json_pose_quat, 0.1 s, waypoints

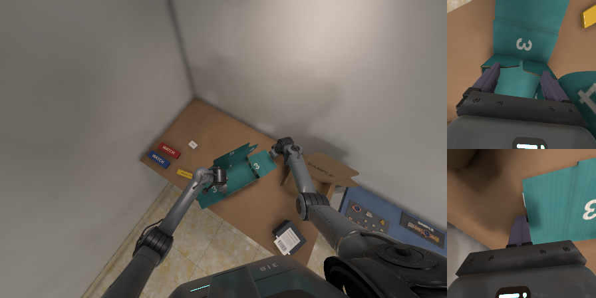R 446 -413 12, 0 0 -100, -25 97 0, 0. L 346 -24 85, 0 0 -100, 97 25 0, 85. Base. Camera 215 -14 969, 35 -9 -93, -24 -97 0
{"right": {"position": [0.446, -0.413, 0.012], "rotation": [0.000, -0.126, 0.992, 0.000], "gripper": 0.000}, "left": {"position": [0.346, -0.024, 0.085], "rotation": [0.002, 0.613, 0.790, 0.000], "gripper": 0.085}, "base": [0.000, 0.000, 0.000]}

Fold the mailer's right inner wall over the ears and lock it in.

{"right": {"position": [0.442, -0.405, 0.009], "rotation": [0.000, -0.130, 0.992, 0.000]}, "left": {"position": [0.340, -0.023, 0.075], "rotation": [0.000, 0.617, 0.787, -0.002], "gripper": 0.086}}
